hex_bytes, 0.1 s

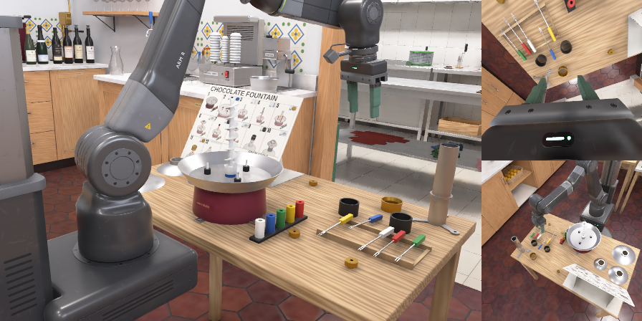R 306 173 1042, 16 98 8, -46 0 89, 62. Base. Camera 1219, 1 29 96, 100 -3 0

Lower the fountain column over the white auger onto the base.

70E7658868037D182F703800800800
